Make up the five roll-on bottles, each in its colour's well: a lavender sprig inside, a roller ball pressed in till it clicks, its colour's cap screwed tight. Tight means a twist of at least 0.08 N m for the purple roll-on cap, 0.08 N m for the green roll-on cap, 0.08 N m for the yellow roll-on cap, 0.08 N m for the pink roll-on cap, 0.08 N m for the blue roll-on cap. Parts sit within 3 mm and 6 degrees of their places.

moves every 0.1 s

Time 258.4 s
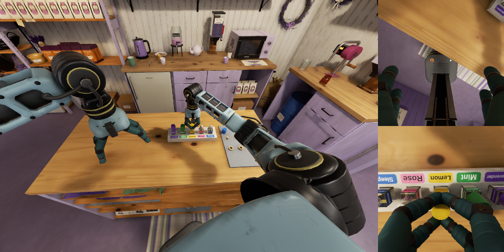C547 R506635378500600500400500508000t519496630i519506631m481505631r481494631e558593325 L451582306500600500584500554112t519566631i519434631m481434631r481566631e402538251 E467547

R501507502500537500500t500497499i500499498m500500498r500501498
Rt499491501i500507501m500509500r500493500
R500506502500508500500t499491501i500508501m500509500r500492500
R500504502r500493501
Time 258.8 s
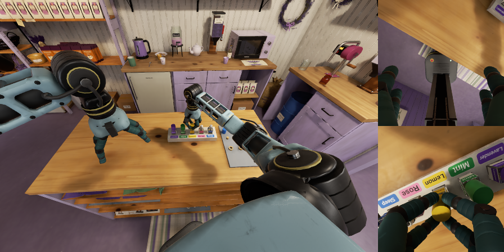C547 R506636378501600500408501539006t518488631i519510630m481511631r481489631e557594324 L451582306500600500584500554112t519566631i519434631m481434631r481566631e402538251 E467547

Ri500505501
Ri500502500
hold
hold
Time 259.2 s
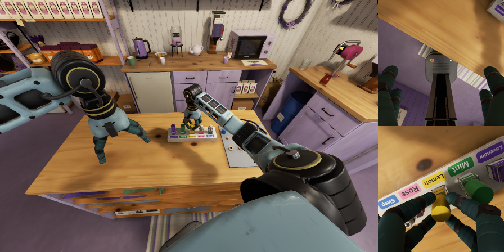C547 R506636377501600500408500540013t518486631i519515631m481514631r481486631e557595323 L451582306500600500584500554112t519566631i519434631m481434631r481566631e402538251 E467547

hold
R500496502500492500500t500490500i500509500m500510500r500490500
R500491502500482500500
R500491502500464500500i500508500
